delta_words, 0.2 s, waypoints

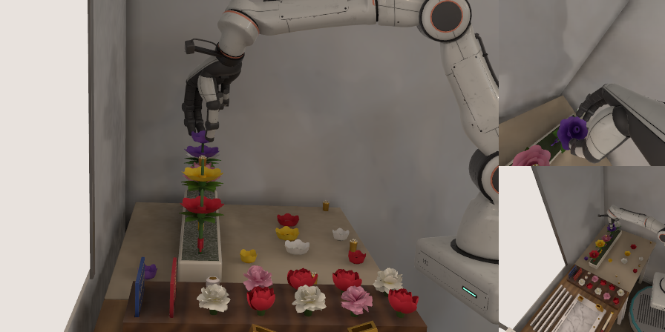R -95 310 1574, 0 100 0, -47 0 88, 51, tips 21 29 177, 34 101 178, 9 101 178, -14 58 87, -30 57 78. Base. Camera 553, 1 24 97, 100 -5 0

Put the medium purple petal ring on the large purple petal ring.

R down 14 tipaway 0 close 15t500505499i499498499m500497499r500500500l501500500 B500500500
